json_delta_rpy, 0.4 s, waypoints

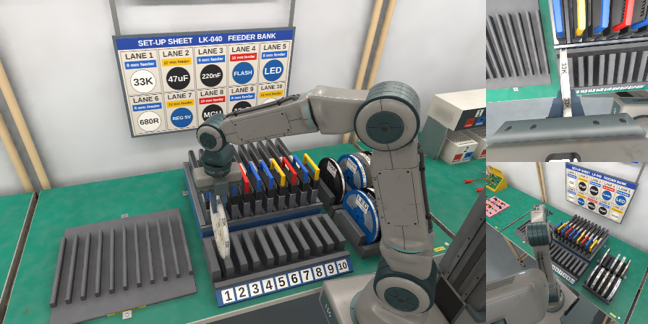R 431 -274 227, -1 1 -100, -99 -11 1, 13. Base. Camera 507 362 827, -17 -80 -58, -98 19 3

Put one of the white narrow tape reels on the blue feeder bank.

{"arm": {"position": {"x": 4.9, "y": 0.4, "z": -1.8}, "rotation": {"roll": -0.6, "pitch": -0.5, "yaw": -0.4}, "grip": 0.00}, "base": {"forward": 0.8, "left": 0.0, "turn_left": 0.1}}
